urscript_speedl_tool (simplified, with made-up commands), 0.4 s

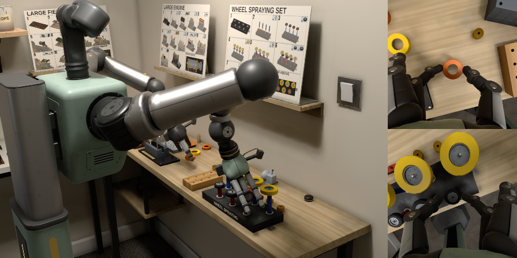R 129 631 1258, 29 96 4, 20 -2 -98, 37, tips 0 -28 145, 23 92 138, 0 27 147, -23 91 137. L -52 662 1720, 40 91 10, 22 1 -98, 38, tips 0 30 145, 23 -91 138, 0 -26 147, -23 -93 137. Base. Camera 718, -2 31 95, 100 5 0

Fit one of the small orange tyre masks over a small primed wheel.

right: speedl(in_tool([0.046, 0.015, -0.110, 0.00, 0.00, 0.00]), a=5)
right: rq_move(155)
right: set_thumb([0.000, -0.005, 0.000])
right: set_index([0.000, 0.021, -0.016])
right: set_middle([0.000, 0.006, 0.000])
right: set_ring([0.000, 0.019, -0.015])
left: speedl(in_tool([0.054, 0.206, -0.079, 0.03, 0.00, -0.06]), a=5)
left: rq_move(208)
left: set_thumb([0.000, 0.000, 0.000])
left: set_index([0.000, 0.000, 0.000])
left: set_middle([0.000, 0.000, 0.000])
left: set_ring([0.000, 0.000, 0.000])
set_base([0.000, 0.000, 0.000])
